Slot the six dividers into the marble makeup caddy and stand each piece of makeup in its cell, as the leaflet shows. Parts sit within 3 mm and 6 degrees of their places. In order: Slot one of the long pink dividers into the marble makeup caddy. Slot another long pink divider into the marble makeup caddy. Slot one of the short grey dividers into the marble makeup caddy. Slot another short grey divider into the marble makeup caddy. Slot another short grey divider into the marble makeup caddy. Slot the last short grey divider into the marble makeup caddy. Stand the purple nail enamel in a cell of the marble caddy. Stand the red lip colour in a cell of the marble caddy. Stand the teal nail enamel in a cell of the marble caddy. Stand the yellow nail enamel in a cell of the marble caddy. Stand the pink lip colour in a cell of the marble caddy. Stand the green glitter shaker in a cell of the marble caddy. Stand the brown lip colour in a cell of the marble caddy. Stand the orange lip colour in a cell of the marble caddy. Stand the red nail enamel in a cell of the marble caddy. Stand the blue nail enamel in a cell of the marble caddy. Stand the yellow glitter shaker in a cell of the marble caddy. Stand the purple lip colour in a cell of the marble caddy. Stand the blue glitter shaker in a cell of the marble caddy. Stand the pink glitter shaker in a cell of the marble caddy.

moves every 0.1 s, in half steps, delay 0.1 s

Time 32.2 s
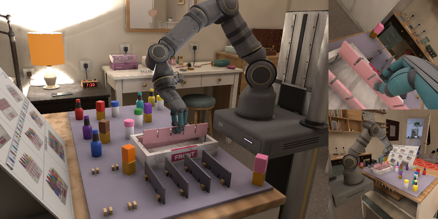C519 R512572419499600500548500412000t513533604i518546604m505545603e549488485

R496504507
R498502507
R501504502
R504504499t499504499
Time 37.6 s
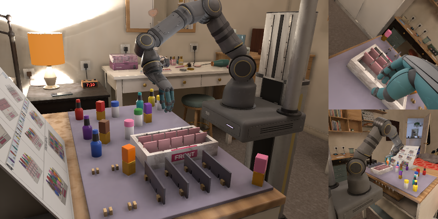C519 R504566450507600503549500413020t513523605i517555606m504556605e542488514

R509496485500504500500
R518494468500510500500
R528490451500522500500
R531488446501534502500
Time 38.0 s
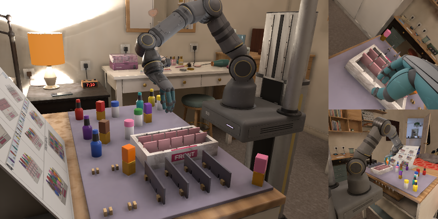C519 R505565448507600503547500412020t513523605i517555606m504556605e542487514

R533488444501542502500
R531488446501546502500
R529488447501546502500
R529488447501546502500
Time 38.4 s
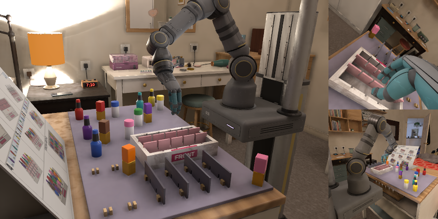C519 R511563438507600502526501404020t513523605i517555606m504556605e549483511

R531488446501546504500
R531488446501546504500
R531488446499548504500
R529490447499548502500
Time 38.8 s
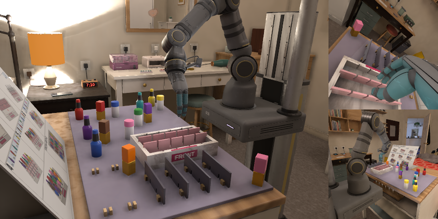C519 R516562429505600502499502400020t513523605i517555606m504556605e557480507

R530490449501548502500
R530490449501546502500
R530488449501546502500
R531488446501546502500
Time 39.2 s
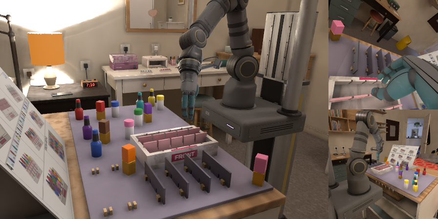C519 R522560419504600501471502404020t513523605i517555606m504556605e564478503

R531488446501548502500
R531490444501548502500
R529494447499548504500
R529498445499548504500
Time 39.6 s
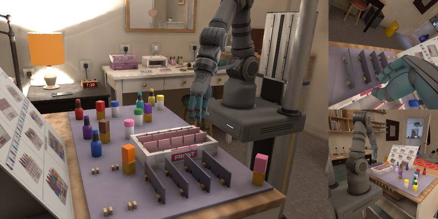C519 R527558410504600501446503416020t513523605i517555606m504556605e567478498

R527506447499548504500
R528516449499548502500
R524528456499548502500
R521540461499548504500
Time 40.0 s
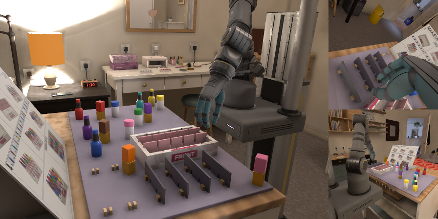C519 R532559401502600500425502434020t513523605i517555606m504556605e568481490

R517556471501544504500
R512566476501536502500
R507564488500524500500
R504552493
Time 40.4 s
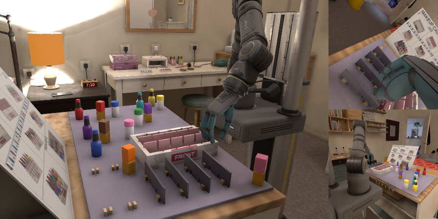C519 R536568395500600501410500456020t513523605i517555606m504556605e568486478

R502530499
R500514500
hold
hold
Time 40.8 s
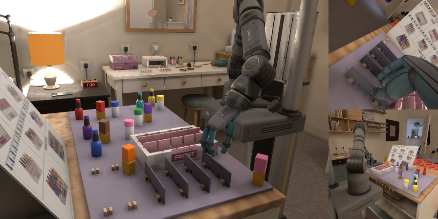C519 R536575394500600500408500461020t513523605i517555606m504556605e568489474

hold
R499498502
hold
R497498503
R497498505
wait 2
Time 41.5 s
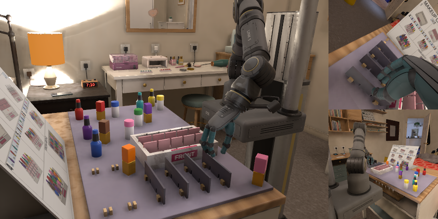C519 R536575394500600500408500461020t513523605i517555606m504556605e568489474

hold
hold
R498516501
R498532501
R498544501
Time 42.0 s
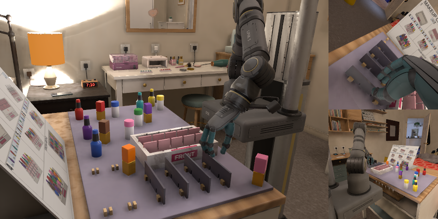C519 R536576394500600500408500461020t513523605i517555606m504556605e568489474

R498540501
R498528501
hold
hold
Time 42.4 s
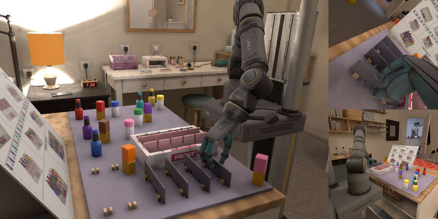C519 R536583394500600500408500461020t513523605i517555606m504556605e567491471

hold
Rt500506500i500496500m500496501
Ri501496500m499496500
Rt500506500i501495500m499496500
Rt501507499i500495499m500495499
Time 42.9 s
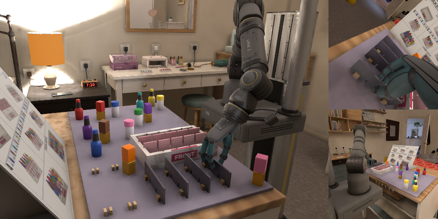C519 R536583394500600500408500461012t513528605i518552606m503552605e567491471

Rt501508499i500494499m500495499
Ri499494498m500495498
Rt500504499i499494498m500495498
Rt500506498i499493497m501495498
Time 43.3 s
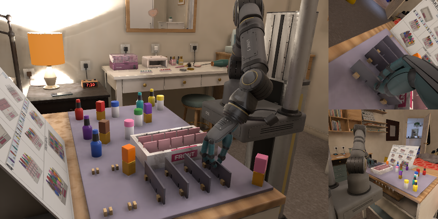C519 R536583394500600500408500461002t514533604i518547605m503547604e567491471

Rt500508497i500493497m501495498
Rt500510496i500493497m501495498
Rt500512495
Rm500495498
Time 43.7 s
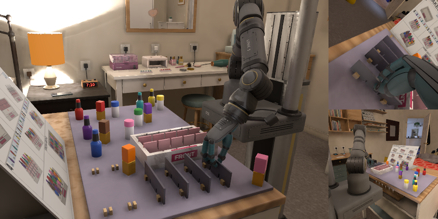C519 R536583394500600500408500461000t514533604i518545604m504545604e567491471

Rt499512496
R499496502
R499486502
R499472502
R499452502
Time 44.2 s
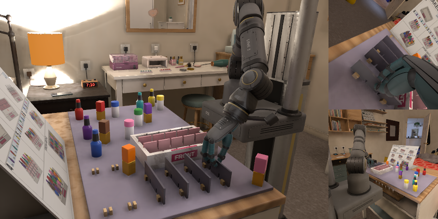C519 R536582394500600500408500461000t513533604i518545604m504545604e568491471

R497436505
R490420523500498500500
R482414548499494498500
R470426580499492496500
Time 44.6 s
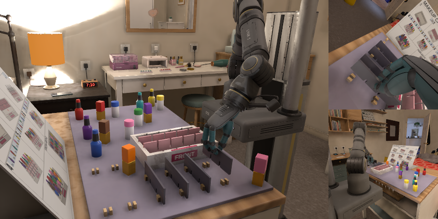C519 R536573395500600500408500461000t513533604i518545604m504545604e568488476

R464448605499490496500
R457472619500492494500
R456486623500492494500
R457496613501492496500
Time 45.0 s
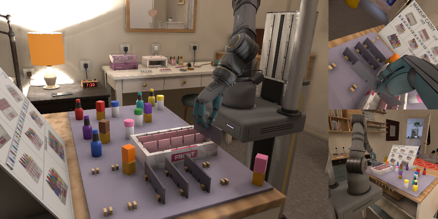C519 R530562410502600499410501456000t513533604i518545604m504545604e571479492

R464504598501494498500
R475514569501496498500
R483522544
R491518519
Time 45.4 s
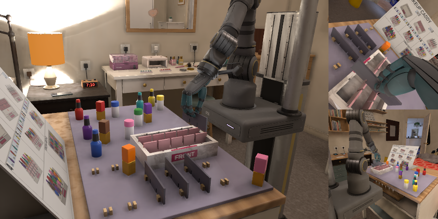C519 R524563428504600499412503452000t513533604i518545604m504545604e575476504

R496510507
hold
hold
hold
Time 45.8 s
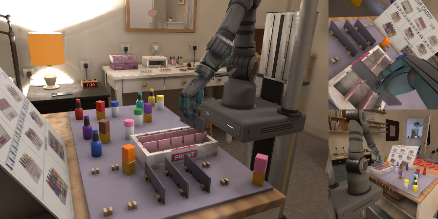C519 R523565430505600500412504452000t513533604i518545604m504545604e575476504

hold
R498500501
R498500499
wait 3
R501504502500502500500
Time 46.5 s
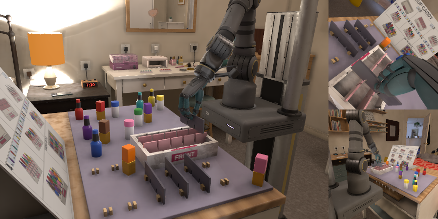C519 R523565430505600500412504452000t513533604i518545604m504545604e575476503

R501510502499506498500
R501514504499506498500
R499514502499506498500
R499516502
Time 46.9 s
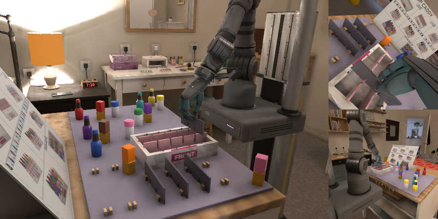C519 R523567430506600500411505454000t513533604i518545604m504545604e575476503

R499518502
R499522502
R501522502
R502516501
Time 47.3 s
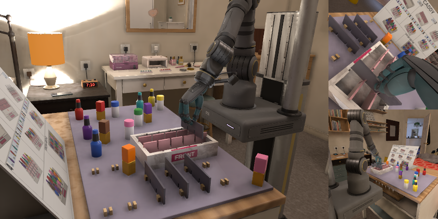C519 R523570430506600499411505456000t513533604i518545604m504545604e573477501

R502510501
R496504501
R491504498
R492502500
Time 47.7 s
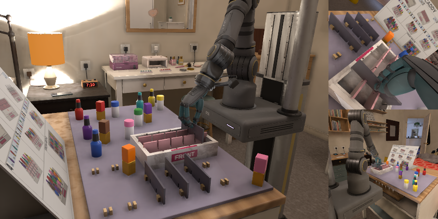C519 R524572430506600500411505455000t513533604i518545604m504545604e573477500

R499502502502502501500
R505502505503502503500
R507502504505500503500
R498502501
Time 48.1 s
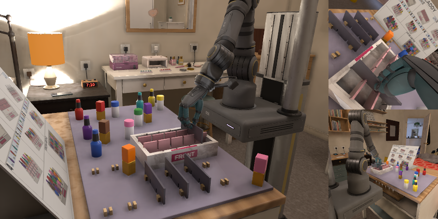C519 R523573431505600501410505456000t513533604i518545604m504545604e572477500

R493502496504500501500
R496502499
R504502501502500501500
R501500502
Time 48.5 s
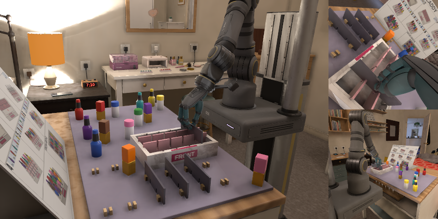C519 R523573430504600503410505456000t513533604i518545604m504545604e572477499

R493500498
R493502498
R498504501
R502506501
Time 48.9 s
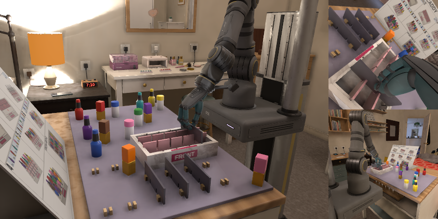C519 R523574430504600503410505456000t513533604i518545604m504545604e572478498

R502506501
R500506500
hold
hold
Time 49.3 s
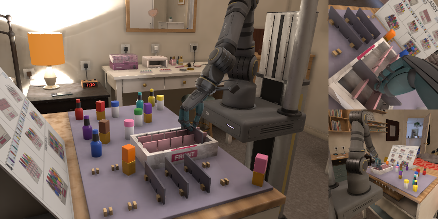C519 R523575430504600503410505456000t513533604i518545604m504545604e571478498

hold
R499508502
R499518502
R501526502
